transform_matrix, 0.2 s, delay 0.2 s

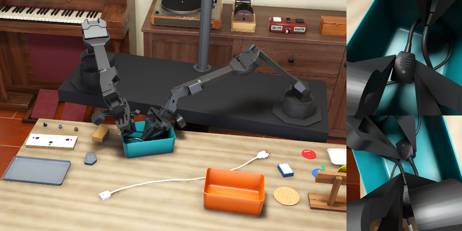R 444 -146 95, -26 30 -92, 91 39 -13, 4. L 428 -99 57, 48 -44 -76, -80 -58 -17, 24. Camera 1724 316 1137, -79 -19 -58, -25 97 2
right matrix: -0.314 0.913 -0.262 0.444 0.872 0.386 0.302 -0.146 0.377 -0.134 -0.917 0.095; gripper: 0.004
left matrix: 0.369 -0.796 0.480 0.428 -0.686 -0.582 -0.437 -0.099 0.627 -0.168 -0.760 0.057; gripper: 0.024

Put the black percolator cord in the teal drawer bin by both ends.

right matrix: -0.316 0.907 -0.277 0.457 0.813 0.410 0.413 -0.133 0.489 -0.094 -0.867 0.060; gripper: 0.000
left matrix: 0.456 -0.809 0.372 0.432 -0.753 -0.573 -0.323 -0.089 0.474 -0.133 -0.870 0.031; gripper: 0.014
